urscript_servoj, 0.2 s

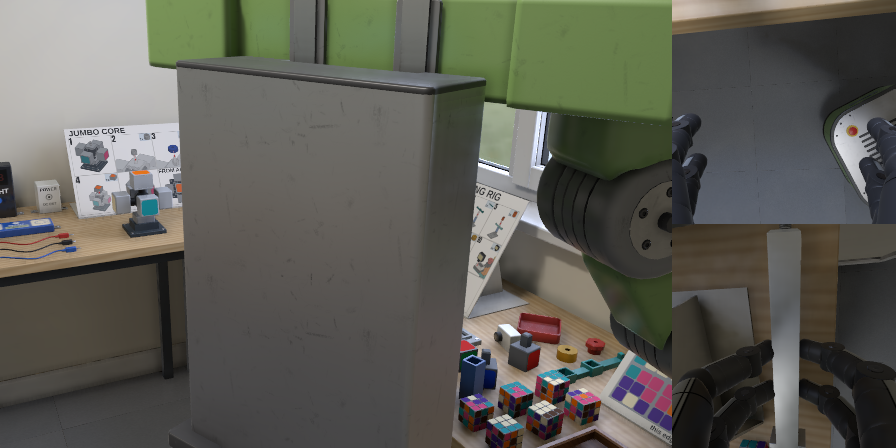R joints 37 36 29 27 154 114 -137, 563 -498 65, 10 18 -98, -44 -87 -21, 13, tips 19 -12 146, 18 17 146, -18 17 146, -18 -12 145. L joints 38 -29 14 128 148 128 160, 315 305 44, 29 -7 -96, -49 -87 -8, 126, tips 18 74 147, 18 -74 147, -18 -74 147, -18 74 147. Torso joints 670. Base. Camera -553 -336 680, 77 55 -31, 59 -81 3
servoj([0.6468, 0.6299, 0.4984, 0.4678, 2.6909, 1.9913, -2.3978]) # right
rq_move(228) # right
set_thumb([0.019, -0.012, 0.146]) # right
set_index([0.018, 0.017, 0.146]) # right
set_middle([-0.018, 0.017, 0.146]) # right
set_ring([-0.018, -0.012, 0.145]) # right
servoj([0.6705, -0.5016, 0.2395, 2.2392, 2.5886, 2.2352, 2.7889]) # left
rq_move(0) # left
set_thumb([0.018, 0.074, 0.147]) # left
set_index([0.018, -0.074, 0.147]) # left
set_middle([-0.018, -0.074, 0.147]) # left
set_ring([-0.018, 0.074, 0.147]) # left
set_torso([0.670])
set_base([0.000, 0.000, 0.0000])

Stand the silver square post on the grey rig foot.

servoj([0.6547, 0.6011, 0.6176, 0.4655, 2.6150, 2.1311, -2.4642]) # right
rq_move(255) # right
set_thumb([0.018, 0.020, 0.127]) # right
set_index([0.018, -0.026, 0.117]) # right
set_middle([-0.018, -0.026, 0.117]) # right
set_ring([-0.018, 0.027, 0.119]) # right
set_base([0.000, 0.000, 0.0001])
